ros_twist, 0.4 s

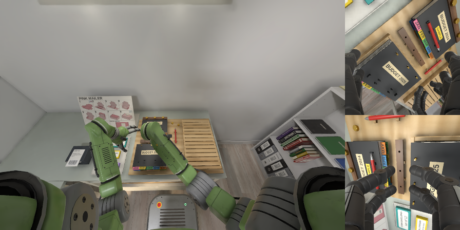R 462 89 185, 34 0 -94, -94 0 -34, 21, tips 19 -18 147, 18 19 147, -18 18 146, -18 -18 146. L 450 254 220, 30 -21 -93, 75 -54 37, 126, tips 18 74 147, 18 -74 147, -18 -74 147, -18 74 147. Base. Camera 109 0 861, 63 -1 -77, -1 -100 0

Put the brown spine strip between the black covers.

right_twist: {linear: {x: 0.121, y: 0.087, z: -0.069}, angular: {x: 0.01, y: 0.66, z: 0.00}}
right_gripper: {position: 0.021}
right_thumb: {thumb_x: 0.000, thumb_y: 0.000, thumb_z: 0.000}
right_index: {index_x: 0.000, index_y: 0.000, index_z: 0.000}
right_middle: {middle_x: 0.000, middle_y: 0.000, middle_z: 0.000}
right_ring: {ring_x: 0.000, ring_y: 0.000, ring_z: 0.000}
left_twist: {linear: {x: 0.000, y: 0.000, z: 0.000}, angular: {x: 0.00, y: 0.00, z: 0.00}}
left_gripper: {position: 0.126}
left_thumb: {thumb_x: 0.000, thumb_y: 0.000, thumb_z: 0.000}
left_index: {index_x: 0.000, index_y: 0.000, index_z: 0.000}
left_middle: {middle_x: 0.000, middle_y: 0.000, middle_z: 0.000}
left_ring: {ring_x: 0.000, ring_y: 0.000, ring_z: 0.000}
cmd_vel: {linear: {x: 0.000, y: 0.000}, angular: {z: 0.000}}
